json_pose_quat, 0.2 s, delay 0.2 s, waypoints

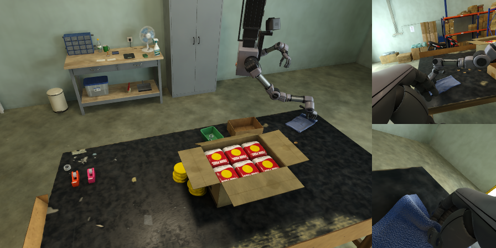R 652 -206 17, 0 6 -100, 68 73 4, 4, tips 17 46 118, 22 64 124, 5 65 123, -13 67 122, -32 68 109. L 401 240 357, -28 -44 -85, -59 78 -21, 48, tips 15 -15 124, 23 -78 125, 5 -78 125, -14 -78 122, -35 -79 110. Base. Camera -169 -2320 1340, -14 80 -59, 98 18 0
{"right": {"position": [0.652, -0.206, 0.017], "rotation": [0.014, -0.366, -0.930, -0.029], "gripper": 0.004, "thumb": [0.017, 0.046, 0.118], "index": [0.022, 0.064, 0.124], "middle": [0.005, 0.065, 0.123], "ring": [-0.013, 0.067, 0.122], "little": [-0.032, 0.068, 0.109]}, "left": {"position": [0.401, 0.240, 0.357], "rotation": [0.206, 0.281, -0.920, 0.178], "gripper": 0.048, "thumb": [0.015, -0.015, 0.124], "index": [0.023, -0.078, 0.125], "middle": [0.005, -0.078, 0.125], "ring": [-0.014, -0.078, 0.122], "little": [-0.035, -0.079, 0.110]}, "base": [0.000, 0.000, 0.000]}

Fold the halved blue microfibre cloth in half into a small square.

{"right": {"position": [0.649, -0.207, 0.011], "rotation": [0.017, -0.366, -0.930, -0.029], "gripper": 0.000, "thumb": [0.020, 0.066, 0.107], "index": [0.021, 0.046, 0.118], "middle": [0.005, 0.055, 0.121], "ring": [-0.012, 0.063, 0.122], "little": [-0.032, 0.064, 0.109]}, "left": {"position": [0.400, 0.239, 0.357], "rotation": [0.205, 0.281, -0.921, 0.178], "gripper": 0.047}, "base": [0.000, 0.000, 0.001]}
